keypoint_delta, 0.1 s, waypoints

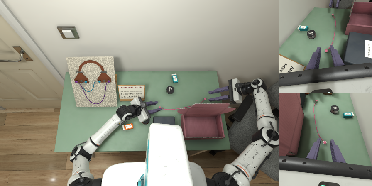R 430 1108 435, -68 73 7, 11 0 99, 35. L 106 1108 371, 70 63 34, 44 0 -90, 34. Base. Camera 1165, 0 92 38, 100 0 0

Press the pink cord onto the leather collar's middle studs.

R483521502501501505500500496 L515522507497500505502499496 B500500500
